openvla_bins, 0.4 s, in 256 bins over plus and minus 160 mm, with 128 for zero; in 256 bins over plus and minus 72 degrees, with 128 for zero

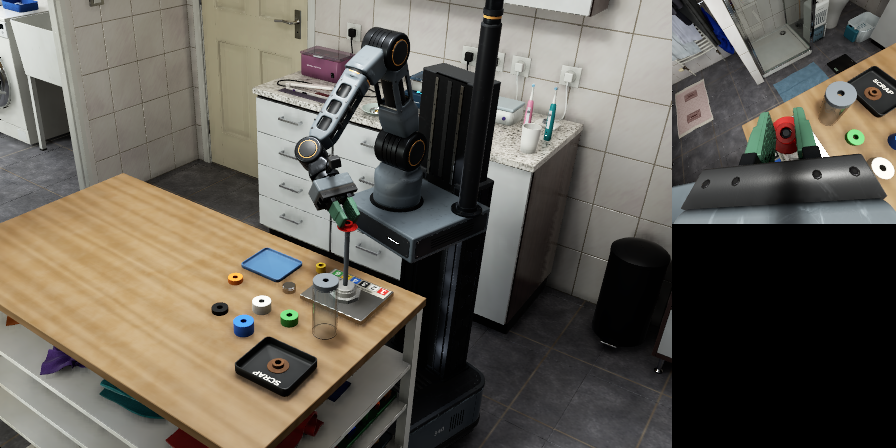R 27 -15 1594, 45 81 -38, -84 25 -47, 25. Base. Camera 1001, 3 -87 -49

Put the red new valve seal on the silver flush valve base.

127 151 141 128 128 128 46 128 128 128
